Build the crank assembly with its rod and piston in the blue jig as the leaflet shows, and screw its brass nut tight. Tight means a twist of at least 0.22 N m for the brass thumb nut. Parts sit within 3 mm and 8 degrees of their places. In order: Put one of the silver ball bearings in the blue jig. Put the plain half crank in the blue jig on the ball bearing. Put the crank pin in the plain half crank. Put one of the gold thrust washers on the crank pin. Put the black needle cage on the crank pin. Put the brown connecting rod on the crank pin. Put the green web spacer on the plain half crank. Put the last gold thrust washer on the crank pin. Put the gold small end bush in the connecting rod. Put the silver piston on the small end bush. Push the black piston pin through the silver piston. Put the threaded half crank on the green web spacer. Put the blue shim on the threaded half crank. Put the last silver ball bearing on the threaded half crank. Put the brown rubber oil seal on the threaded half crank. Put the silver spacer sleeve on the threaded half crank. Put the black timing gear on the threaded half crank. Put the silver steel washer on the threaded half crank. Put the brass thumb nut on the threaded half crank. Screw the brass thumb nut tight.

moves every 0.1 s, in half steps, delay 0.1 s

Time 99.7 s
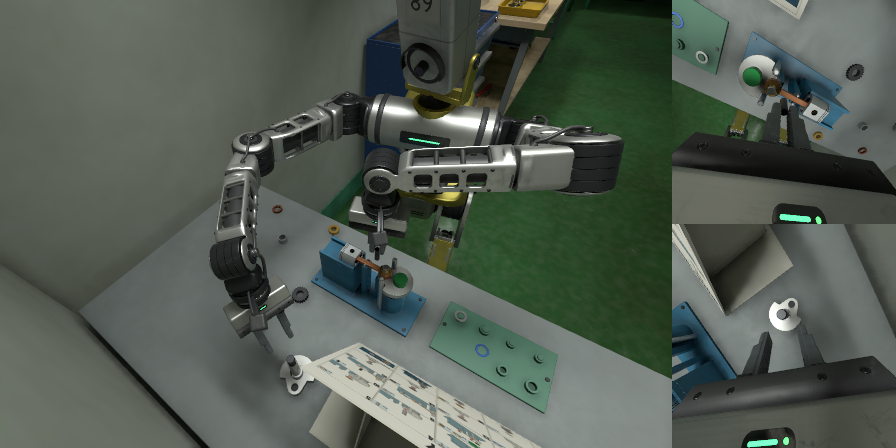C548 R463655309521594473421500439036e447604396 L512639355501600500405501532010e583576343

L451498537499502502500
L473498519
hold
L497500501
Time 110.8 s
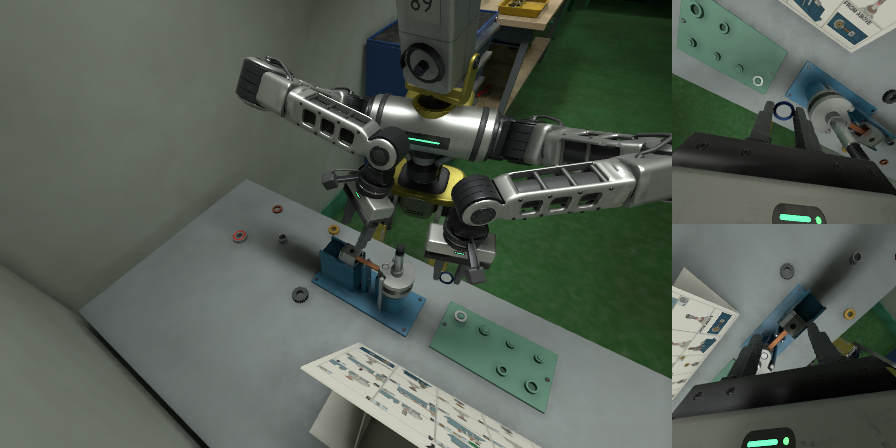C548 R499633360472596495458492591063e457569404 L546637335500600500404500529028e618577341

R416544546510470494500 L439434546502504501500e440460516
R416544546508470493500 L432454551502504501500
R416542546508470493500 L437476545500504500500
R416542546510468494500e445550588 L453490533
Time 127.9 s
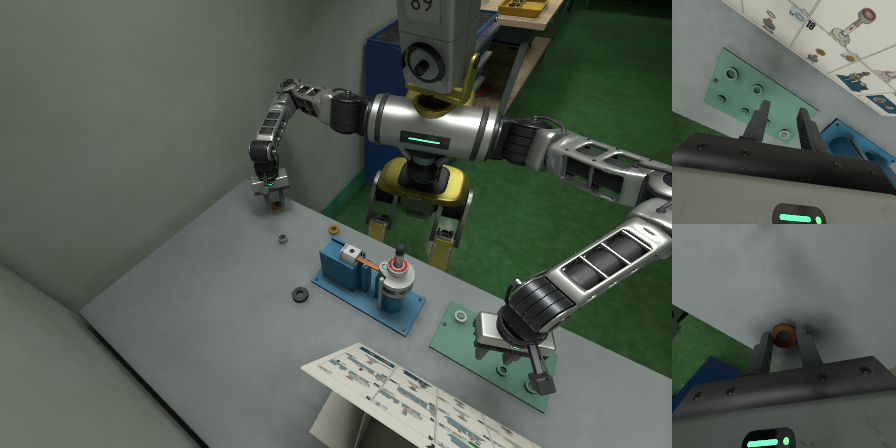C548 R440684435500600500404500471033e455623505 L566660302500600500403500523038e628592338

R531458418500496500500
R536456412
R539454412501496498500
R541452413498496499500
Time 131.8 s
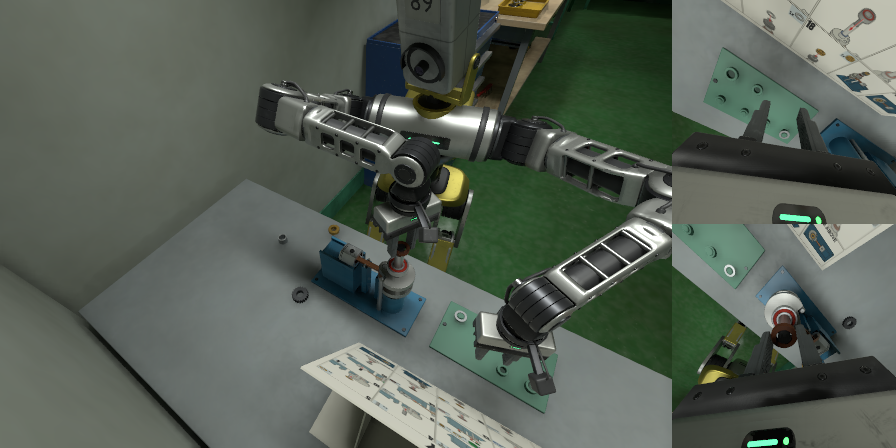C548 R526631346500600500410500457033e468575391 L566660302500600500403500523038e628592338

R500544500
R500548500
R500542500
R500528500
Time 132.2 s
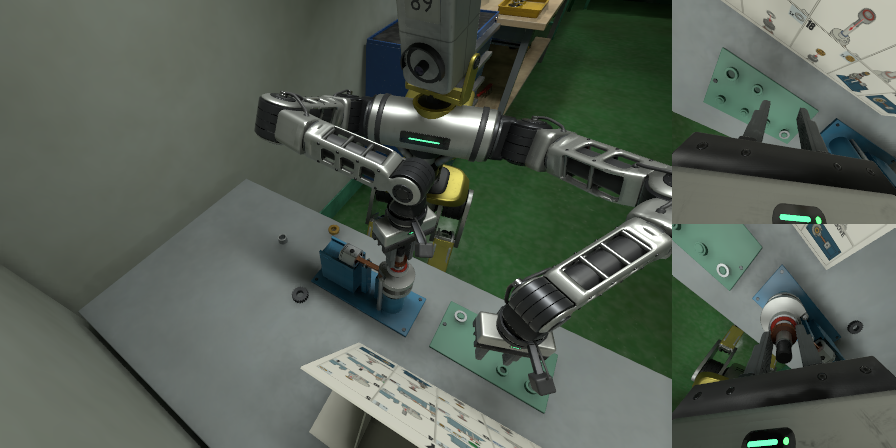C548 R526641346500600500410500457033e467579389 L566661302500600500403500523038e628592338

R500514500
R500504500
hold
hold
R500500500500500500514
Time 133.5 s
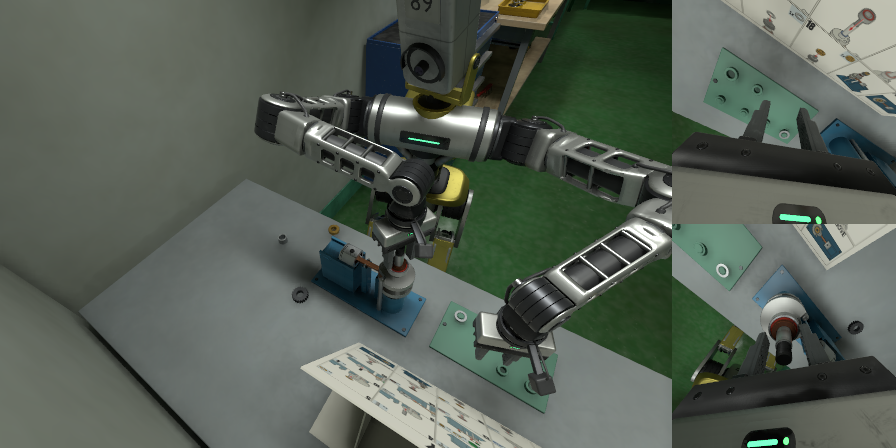C548 R526639346500600500410500457044e467578389 L566661302500600500403500523038e628593338

R493432505500498500500
R480454514500496500500
R464480526500492500500
R449508537500488500500
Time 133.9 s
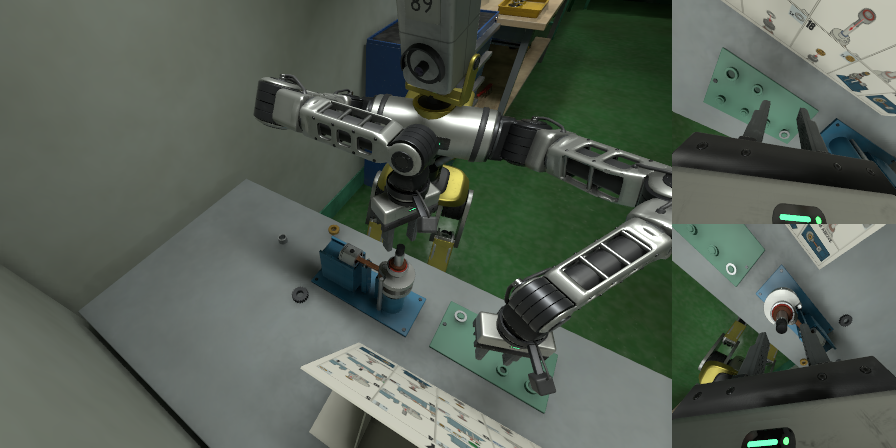C548 R524625348500600500410500456044e467572393 L566660302500600500403500523038e628593338

R438530543500486500500
R434546547502484501500
R430552550502484501500
R428554553500484500500e431532555
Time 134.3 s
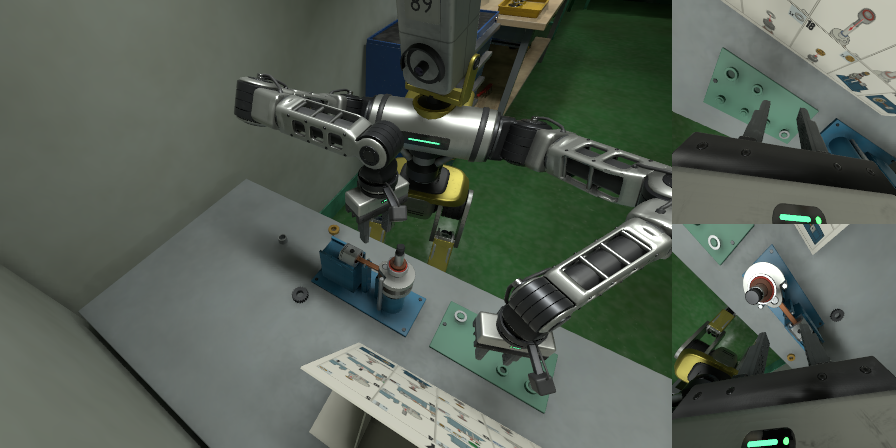C548 R511630357500600500415500447044e454576401 L566660302500600500403500523038e628593338

R426554552500484500500e435532562
R428556553502482501500e440536565
R428556553502482501500
R426554552500484500500
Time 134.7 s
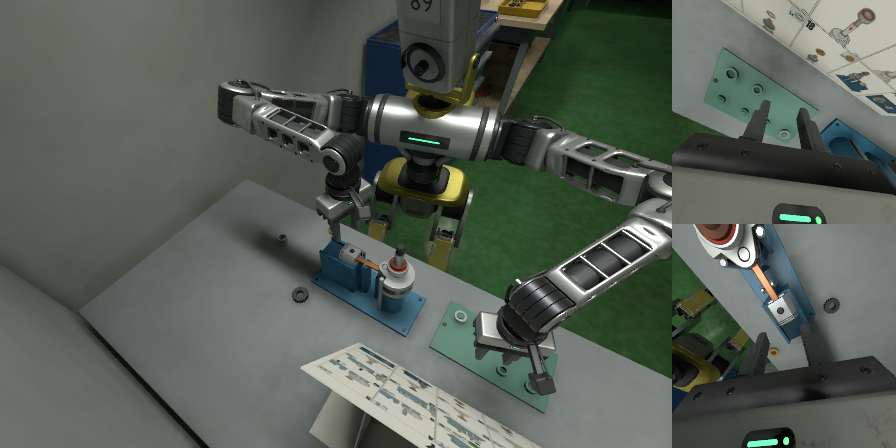C548 R496641368500600500423500437044e440583414 L566660302500600500403500523038e628593338

R426554552500484500500
R428556553502484501500 L500500500
R429554552502482501500
R427554551499482502500
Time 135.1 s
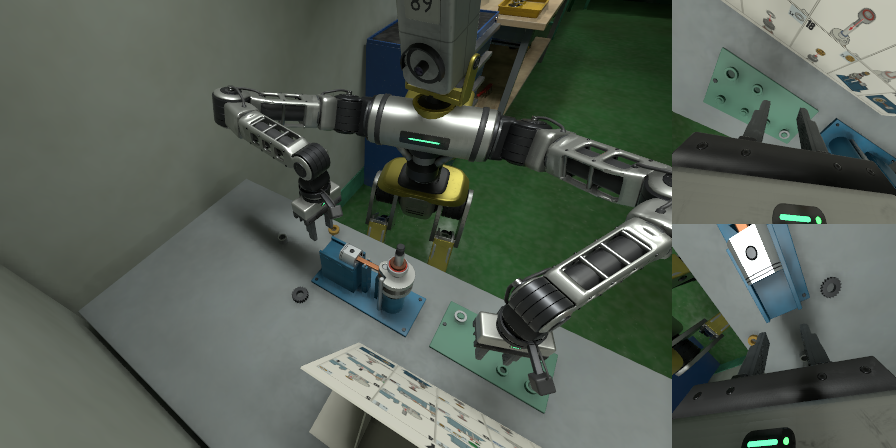C548 R480653379501600500431500428044e430594431 L566661302500600500403500523038e628593338

R426554552499484502500
R428556553502484501500
R428556553502484501500
R429554552500484500500
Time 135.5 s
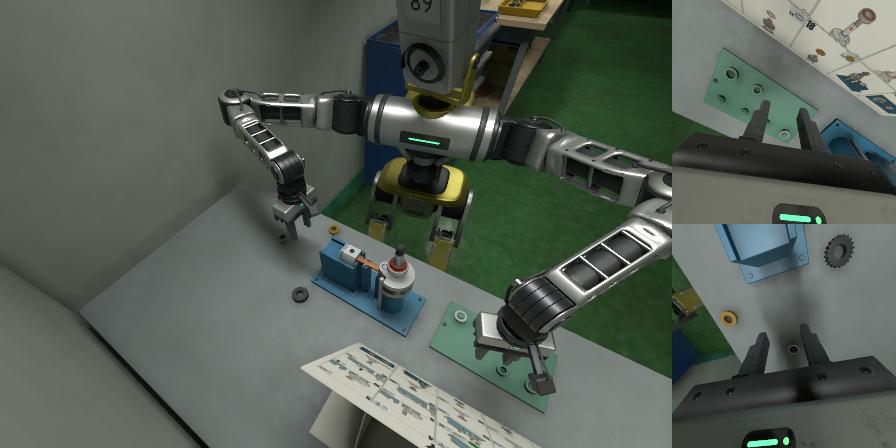C548 R465665391500600500441500419044e426604452 L566661302500600500403500523038e628593338

R430550550499484502500
R442542541501486503500
R461530528502490501500
R478516515500494500500
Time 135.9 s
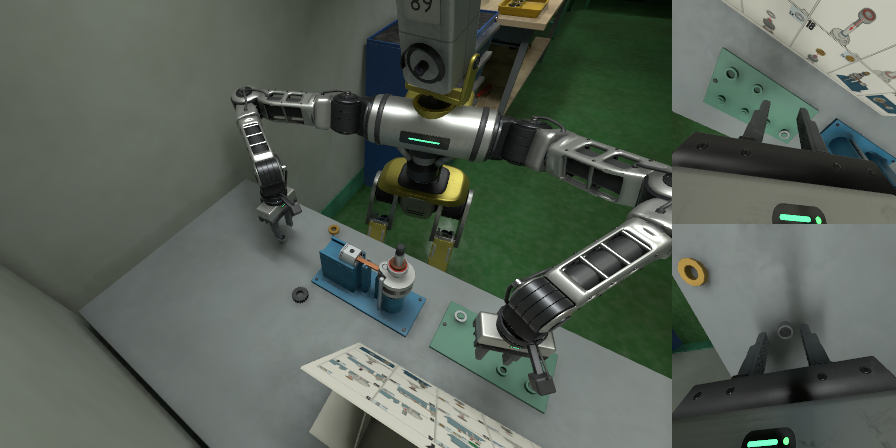C548 R451676401500600500450500413044e429611469 L566661302500600500403500523038e628593338

hold
R499500502
R500500500
hold
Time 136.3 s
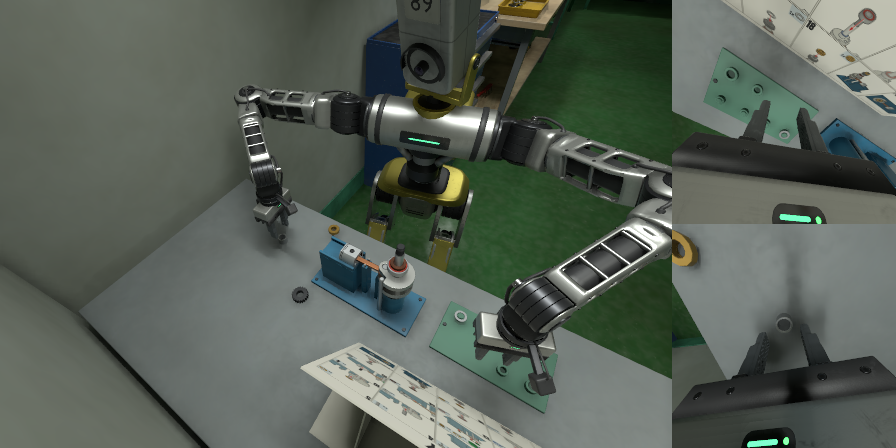C548 R448678403500600500453500412044e430612472 L566661302500600500403500523038e628593338

hold
R501512498
R503526499
R502540501
R500548500
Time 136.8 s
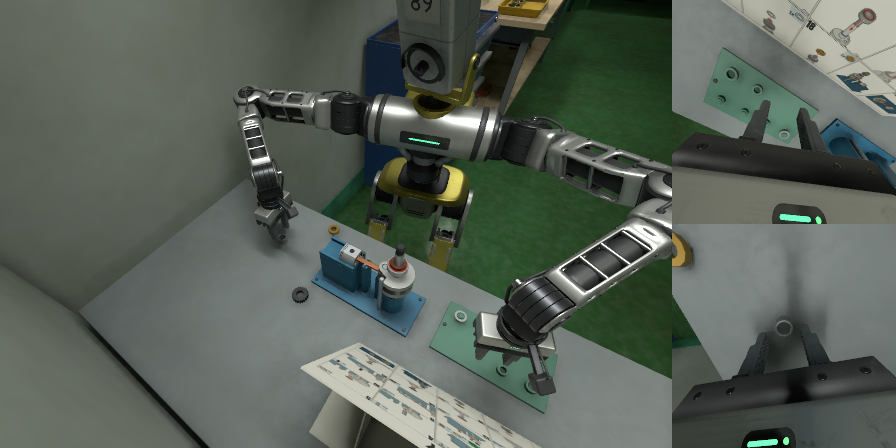C548 R448682403500600500453500412044e430612471 L566661302500600500403500523038e628593338

R500540500
R500526500
R500512500
hold
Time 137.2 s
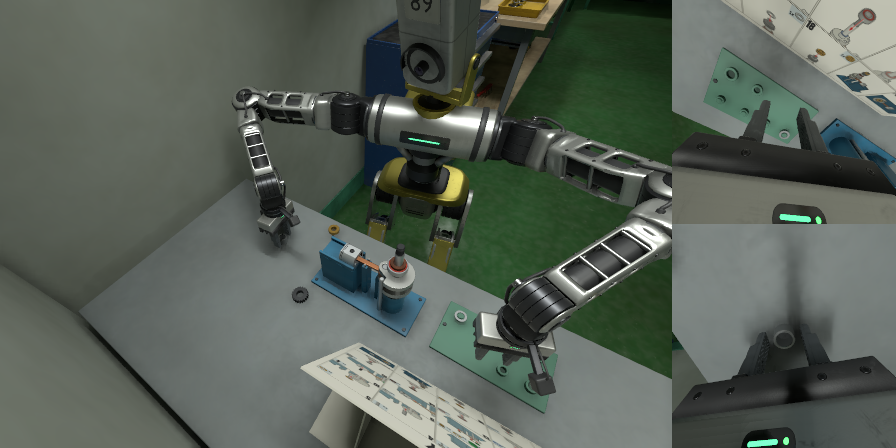C548 R448689403500600500453500412044e429612469 L566661302500600500403500523038e628593338

hold
R500500500500500500460
R500500500500500500460
R500500500500500500460
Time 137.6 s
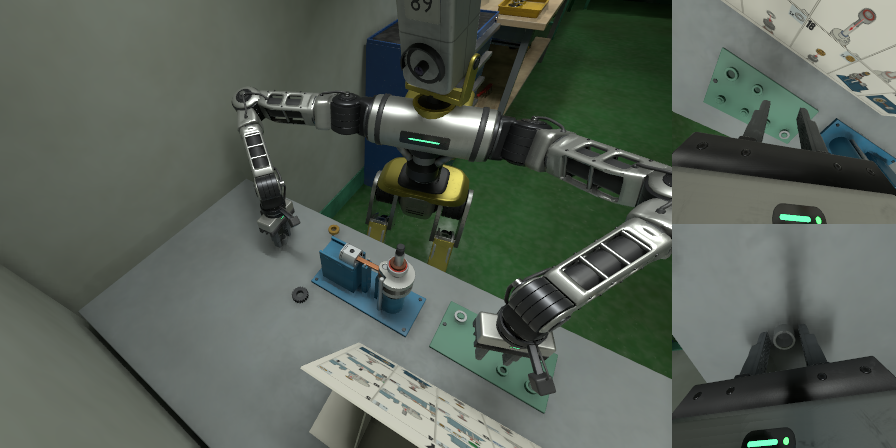C548 R448689403500600500453500412027e429612469 L566661302500600500403500523038e628593338

hold
R500496500
R500484500
R501470498
R511462493
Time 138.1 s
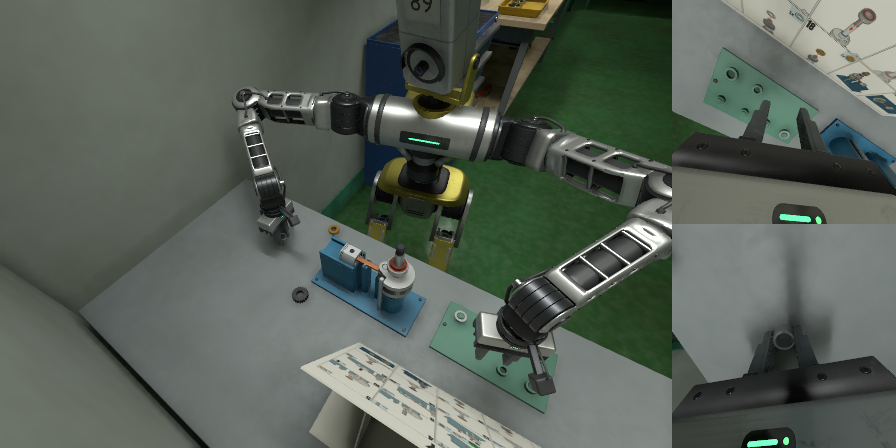C548 R448688403500600500453500412026e429612470 L566661302500600500403500523038e628593338

R523458483500498500500
R540452470
R556444458500496500500e484472435 Le502500501
R566440450
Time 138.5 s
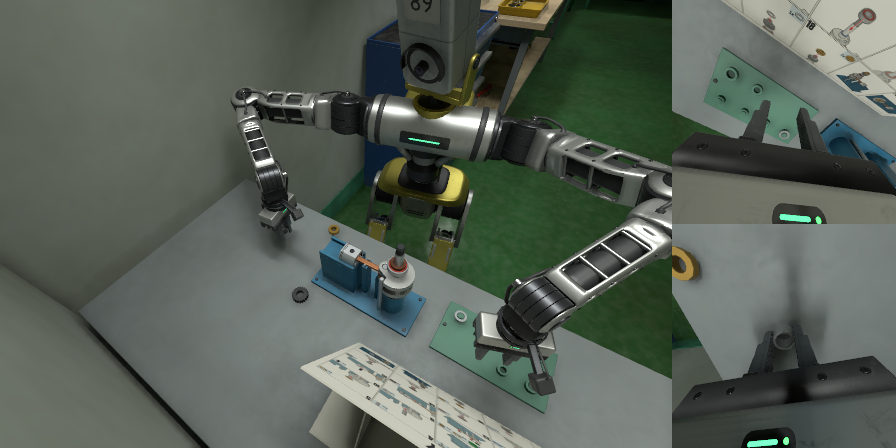C548 R453679399500600500453500411026e428611466 L566661302500600500403500523038e628593338

R568436449500496500500
R571436448501496498500
R572436447500496500500
R572436447500496500500
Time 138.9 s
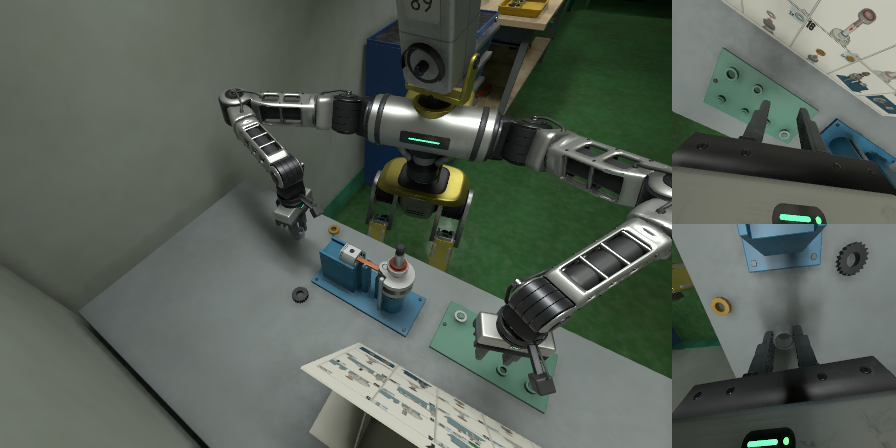C548 R467666389500600500456500410026e426602448 L566661302500600500403500523038e628593338

R572436447500494500500e522450409
R572438447e532448412
R573440445499496497500e538452418
R573442445499494497500e545454422
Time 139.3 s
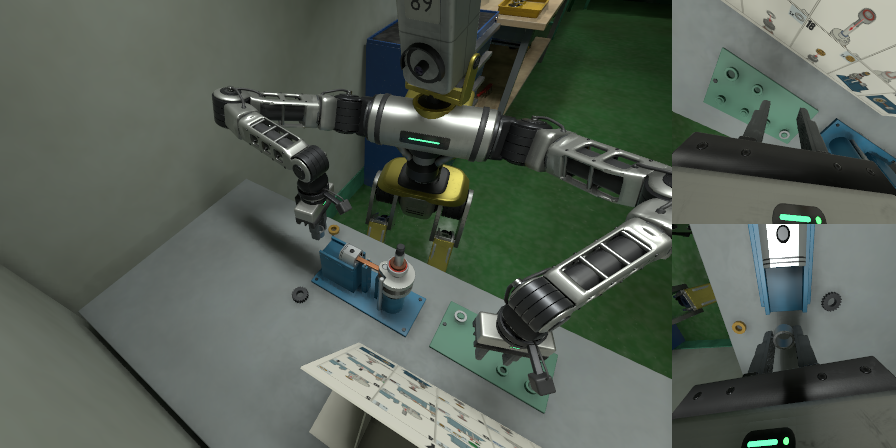C548 R482652377499600500459500409026e431592427 L566661302500600500403500523038e628593338

R573442445
R575442446500496500500
R575440446500496500500
R575442446498494499500
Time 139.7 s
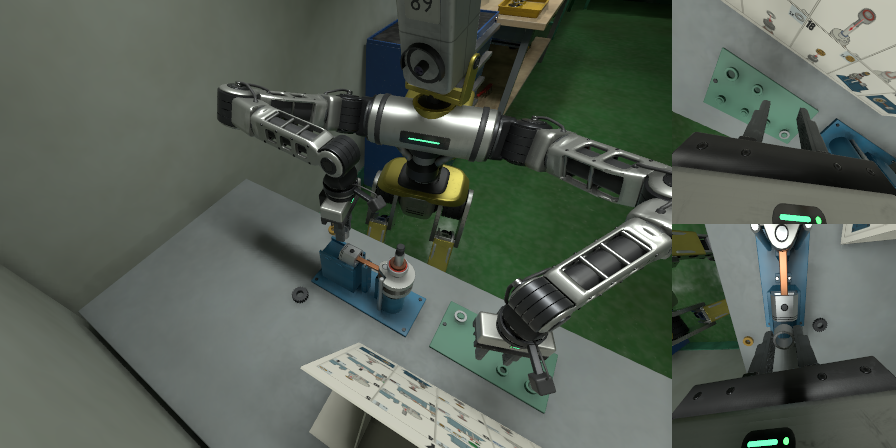C548 R498639365500600501462500407026e442582411 L566661302500600500403500523038e628593338

R573442445
R570444446500496500500
R565448452500496500500
R550462464e557478473
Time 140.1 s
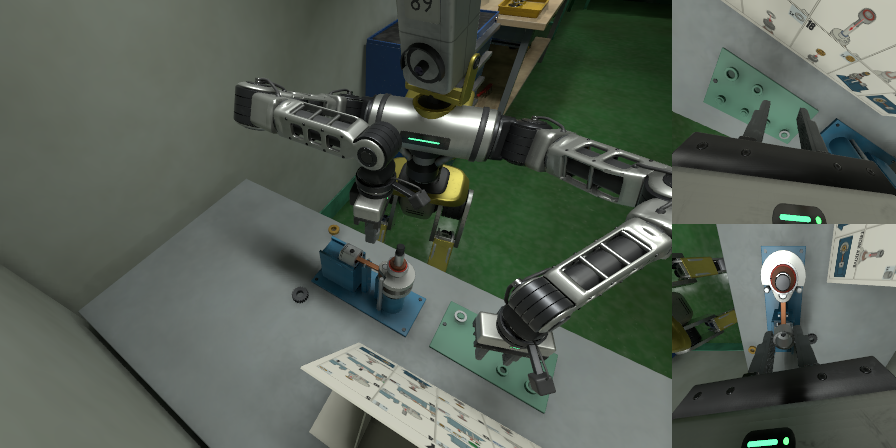C548 R514627354500600501465501406026e457576398 L566661302500600500403500523038e628593338

R532476477498498499500
R514488487
R505496496
hold
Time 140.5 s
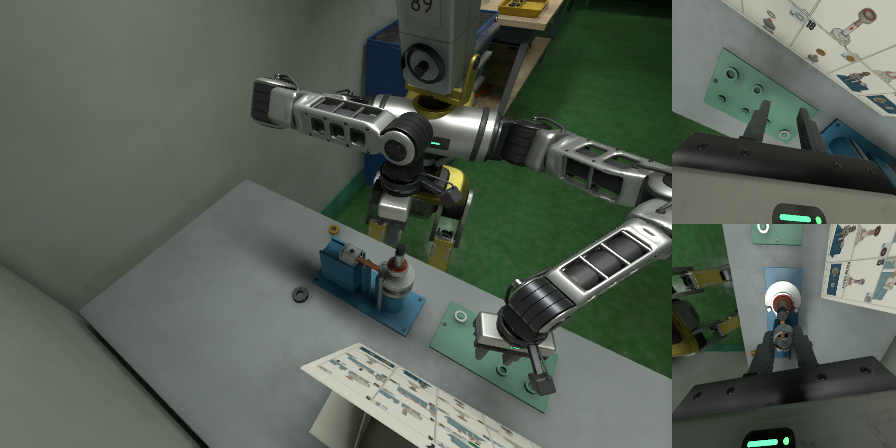C548 R522621348500600500467500406026e466573393 L566661302500600500403500523038e628593338

hold
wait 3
R509504496
R518510492
R520520493
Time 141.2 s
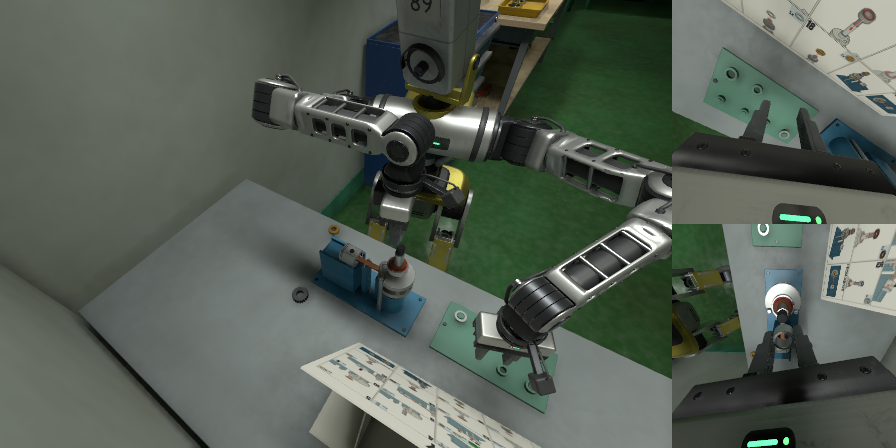C548 R523621347500600500467500406026e467573393 L566661302500600500403500523038e628593338

R513530494
R506534497
R503534499
R500534500
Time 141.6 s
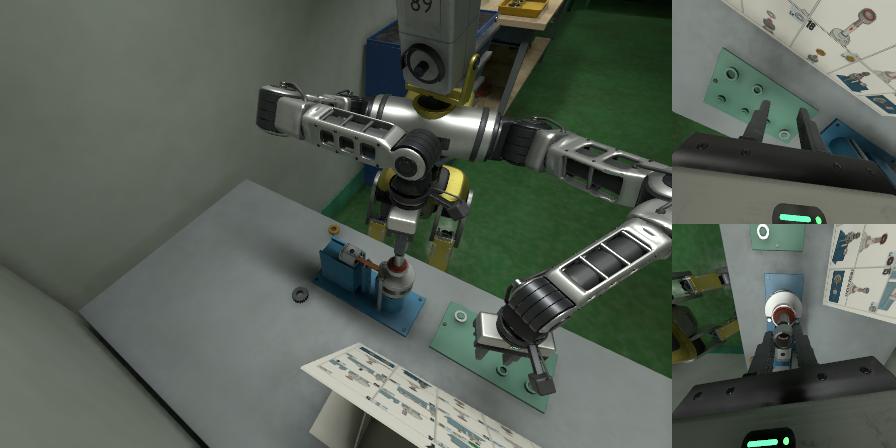C548 R526628346500600500467500406026e468575390 L566661302500600500403500523038e628593338

R500536500
R499542502
R500544500
R500536500
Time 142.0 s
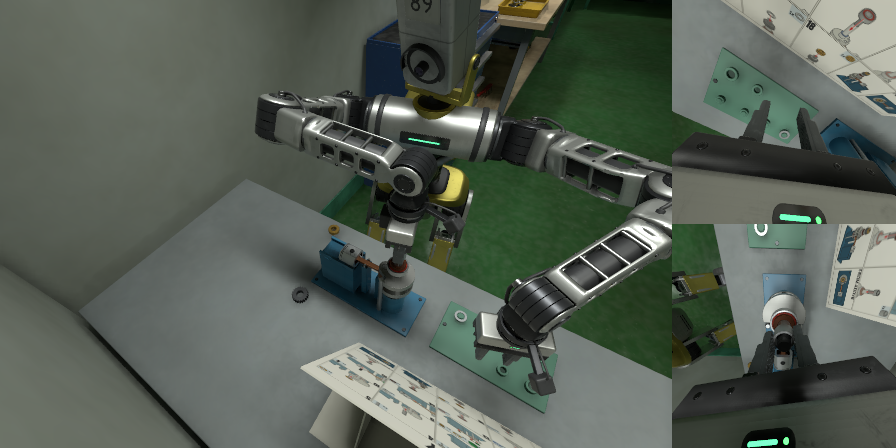C548 R526636347500600500467500406026e467579389 L566661302500600500403500523038e628593338

R500524500
R500512500
hold
hold
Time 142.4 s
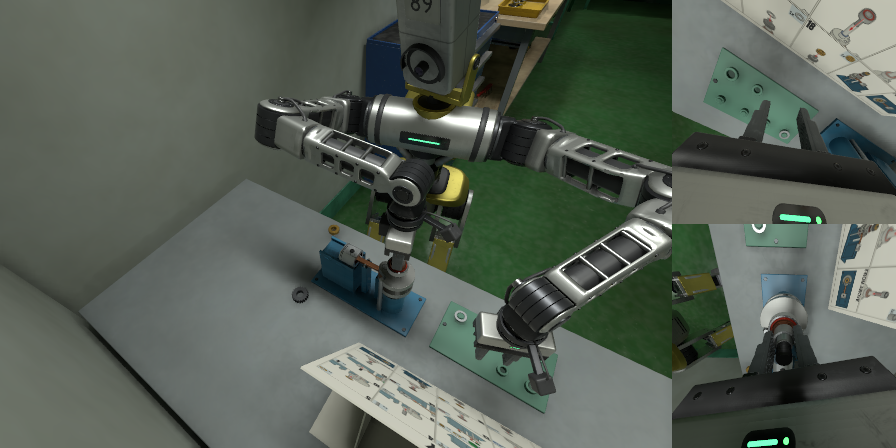C548 R526641346500600500467500406026e467581388 L566661302500600500403500523038e628593338

R500500500500500500514
R500500500500500500511
hold
hold
R500492500
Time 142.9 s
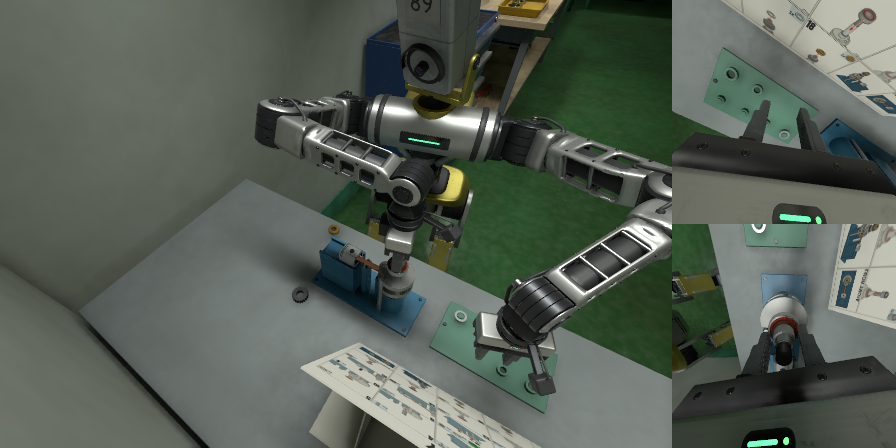C548 R526641346500600500467500406037e467581388 L566661302500600500403500523038e628593338

R500476500
R500452500
R500430500
R495430501e507464516
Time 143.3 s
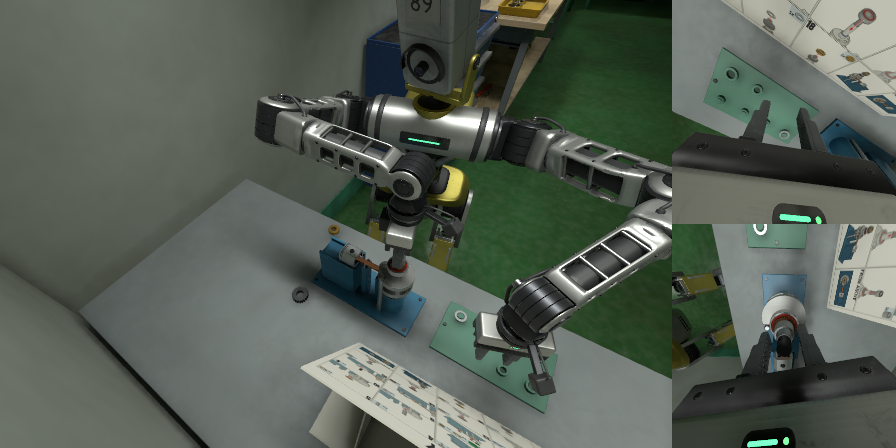C548 R526635346500600500467500406037e467579389 L566661302500600500403500523038e628593338

R485448503500498500500e498474515
R468476503500494500500
R453506505500492500500
R438532508502490501523
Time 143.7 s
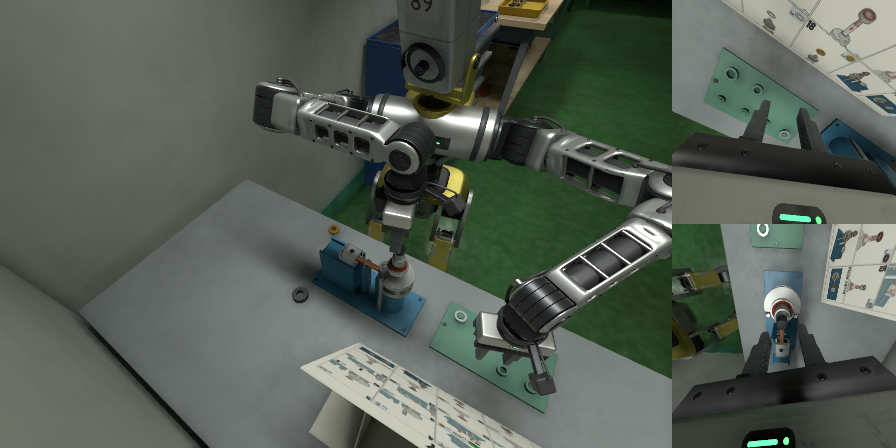C548 R522624347500600500469500405037e466574392 L567661302500600500403500523038e628593338

R425554510502488501500
R416566510500486500500
R413570510500486500500
R412568512500484500500
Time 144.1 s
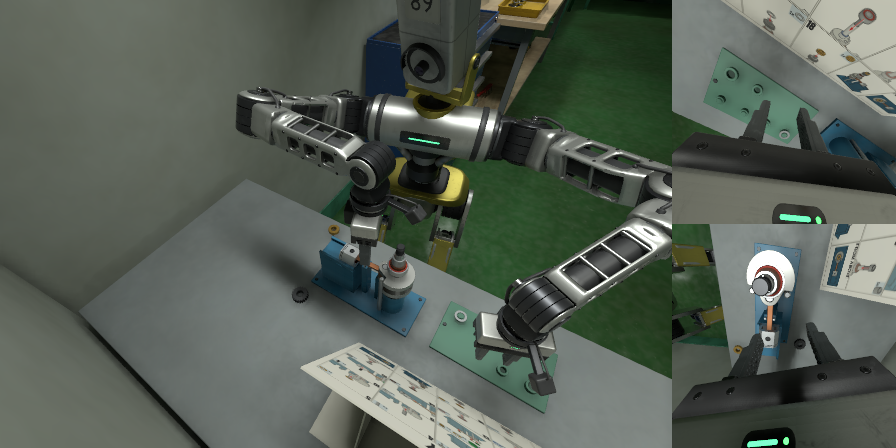C548 R507634349500600500477500403060e454581398 L566661302500600500403500523038e628593338

R414568513500484500500e448536542
R415570511500486500500
R418574511499488502500
R423580509499488502500
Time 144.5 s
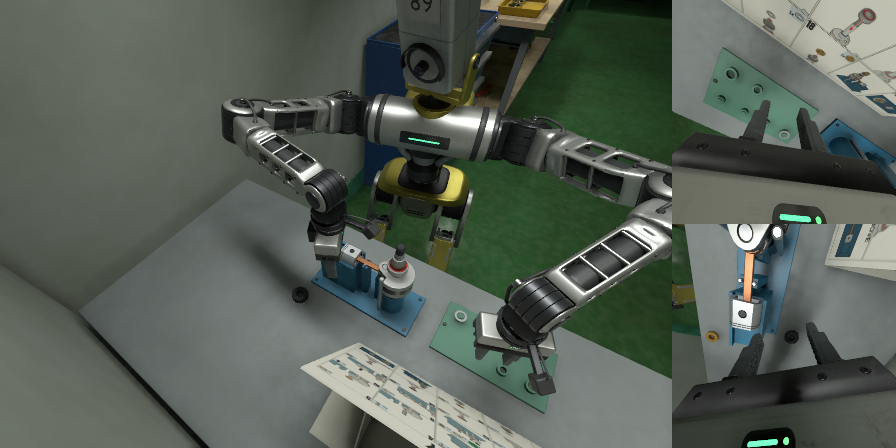C548 R489649351501600500488500401060e442590407 L566661302500600500403500523038e628593338

R431586509500488500500
R438588508500488500500
R442588508500490500500
R450574506499492502500
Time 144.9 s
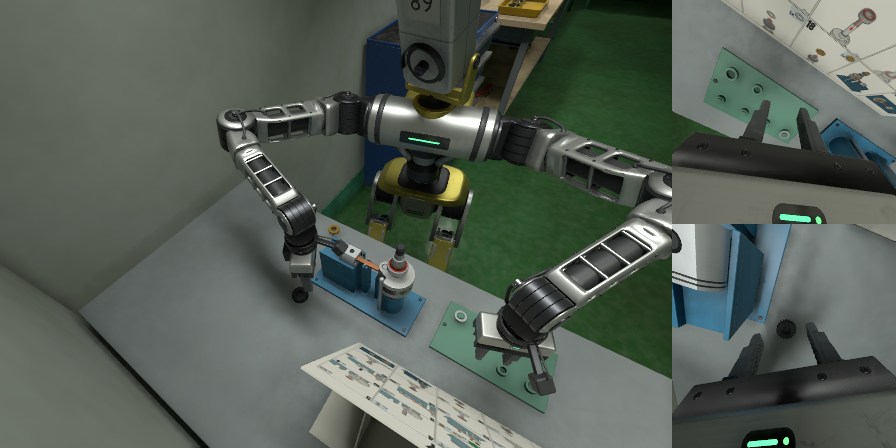C548 R473667353501600500497500400060e435600414 L566661302500600500403500523038e628593338

R465552505
R480528502500498500500
R493512500
hold
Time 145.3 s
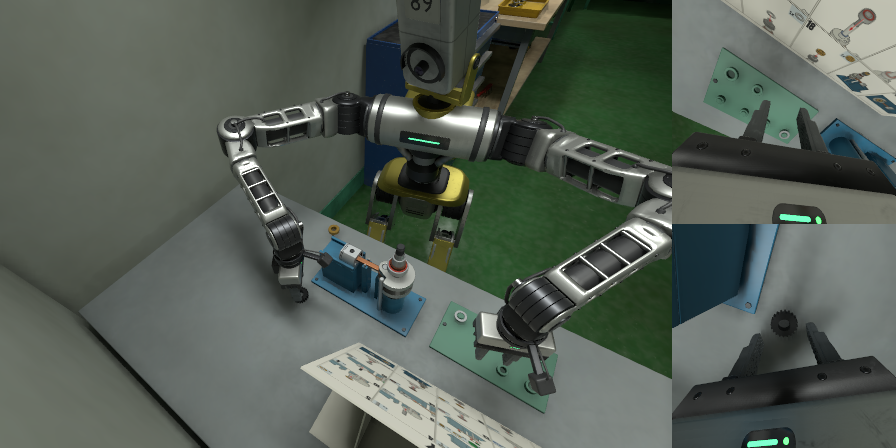C548 R465679354500600500501500400060e433606416 L566661302500600500403500523038e628593338

hold
hold
hold
R500510500
R502522501e503500495
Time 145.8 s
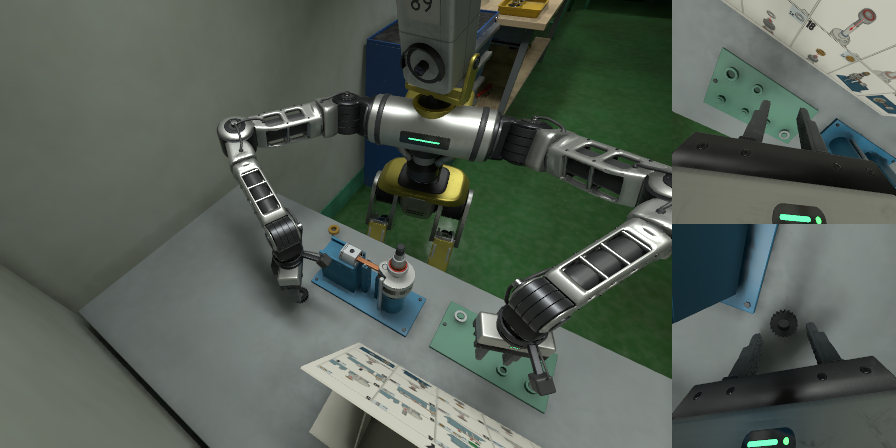C548 R465680354500600500501500400060e433606416 L566661302500600500403500523038e628593338

R502538501 Le497494501
R501544498
R500538500
R500526500
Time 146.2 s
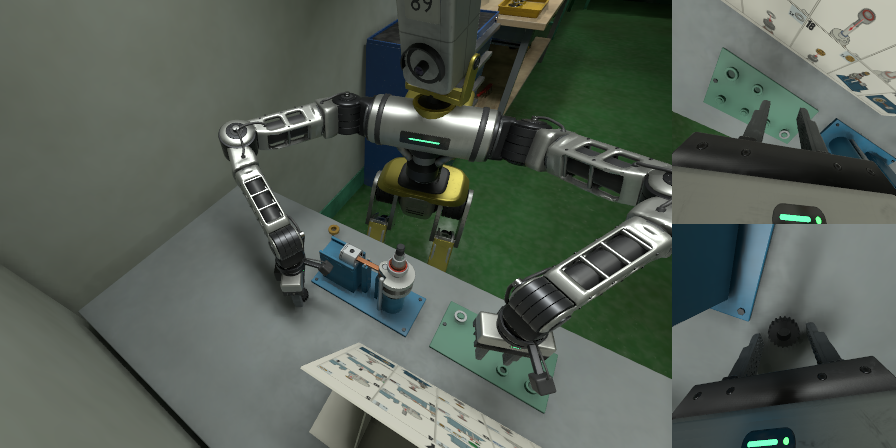C548 R466688354500600500501500400060e434607415 L566660302500600500403500523038e628592338

hold
R500504500
hold
R500500500500500500460
R500500500500500500460
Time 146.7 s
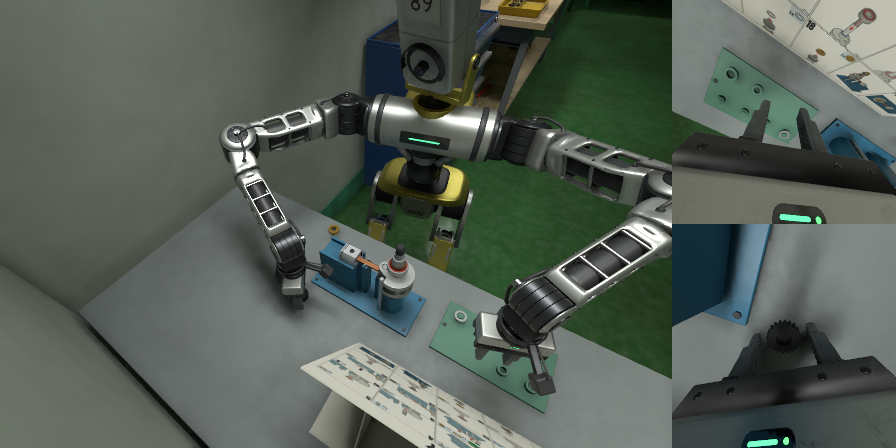C548 R466690354500600500501500400060e434609414 L566661302500600500403500523038e628592338

R500500500500500500460
R500500500500500500490
R500492500500500500490
R500478500500500500490
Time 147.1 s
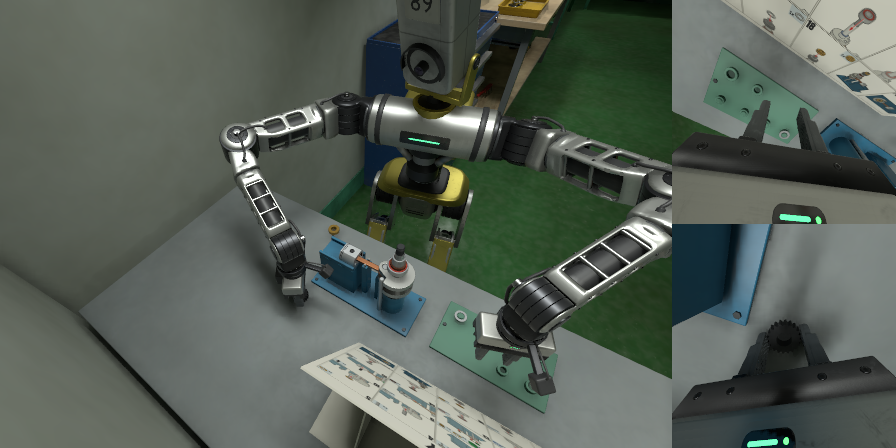C548 R466690354500600500501500400044e434609414 L566661302500600500403500523038e628592338

R505462499
R515450497500498500500
R530436496500496500500
R545426494502496501500
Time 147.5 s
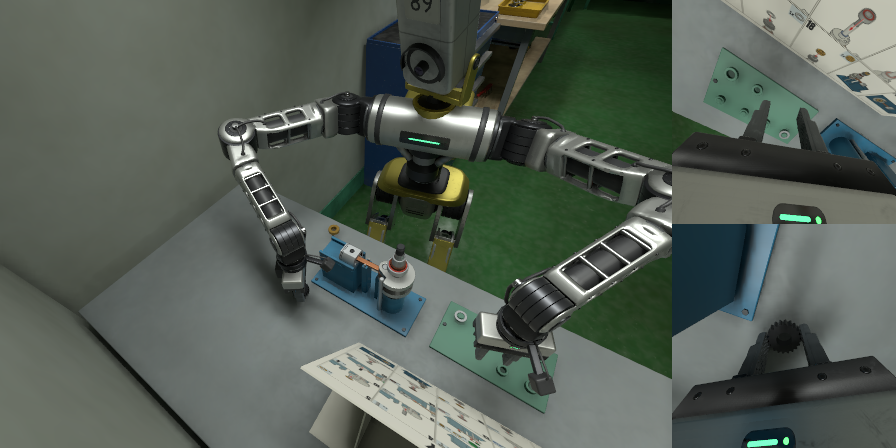C548 R468681354500600500502500400044e434606415 L566661302500600500403500523038e628592338

R555418492502496501500
R558414492500496500500
R558414492500494500500
R561414491500494500500
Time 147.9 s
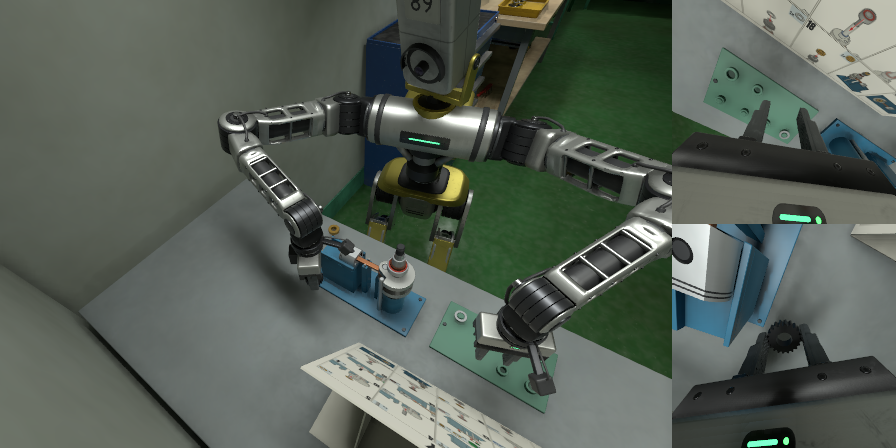C548 R479664352500600500506500400044e437599411 L566661302500600500403500523038e628592338

R563416490500494500500
R565418491500494500500e536454470
R568422490500494500500e541454468
R571426488500494500500e545458466
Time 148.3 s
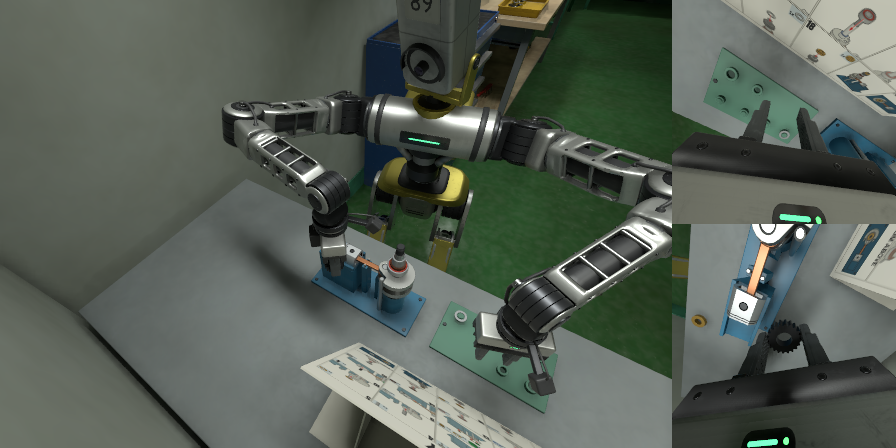C548 R493646350499600500510500401044e443590405 L566661302500600500403500523038e628592338

R574428487501494498500e549460466
R576428488501494498500
R575432490500494500500
R575438490500494500500
